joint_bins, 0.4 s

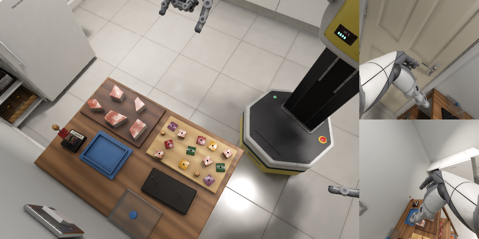R joints 74 87 -40 135 -134 94 -32, 583 -300 393, 85 30 -43, 37 -92 8, 58, tips 10 -1 134, 16 100 136, 7 47 80, -11 43 72. L joints 18 17 -4 144 -3 -91 98, 582 280 241, 78 -51 -37, -55 -84 2, 104, tips 9 10 133, 25 -112 135, 7 -113 135, -11 -113 131. Torso joints 706. Camera 862 91 834, -22 -35 -91, -79 61 -5

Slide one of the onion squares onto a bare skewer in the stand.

114 101 107 118 116 136 121 87 130 138 121 128 117 118 128 128 128 128 128 128 128 128 128 128 128 128 128 255 128 128 128 128 128 128 128 128 128 128 128 128 128
